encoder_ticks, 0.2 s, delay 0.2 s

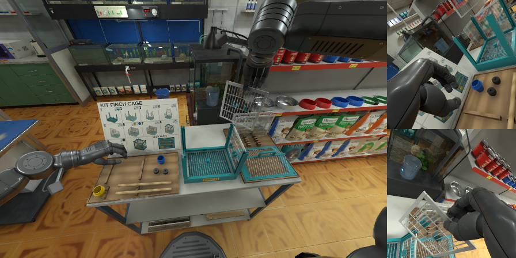R joints 135 41 -115 104 80 -86 84, 501 -235 419, 9 -7 -99, 88 -46 11, 0, tips 17 42 123, 21 56 126, 3 52 125, -12 48 121, -28 51 109. L joints 2 76 -14 113 124 -34 -59, 405 265 173, 27 -39 -88, -51 72 -47, 16, tips 15 -31 125, 24 -62 125, 6 -62 125, -10 -40 66, -21 -39 60. Torso joints 380. Base. Head -5 43. Camera 74 -7 628, 73 -6 -68, -9 -100 0
3589,2519,744,3232,2958,1069,3005,0,17,42,123,21,56,126,3,52,125,-12,48,121,-28,51,109,2075,2914,1885,3337,3460,1661,1372,16,15,-31,125,24,-62,125,6,-62,125,-10,-40,66,-21,-39,60,380,0,0,2048,1992,2537

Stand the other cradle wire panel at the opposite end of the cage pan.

3584,2326,763,3182,3063,925,3282,0,17,78,102,19,29,112,5,40,119,-11,44,119,-27,51,109,2074,2913,1885,3337,3460,1661,1371,16,15,-31,125,24,-62,125,6,-62,126,-10,-40,66,-21,-39,60,381,0,0,2048,1992,2536
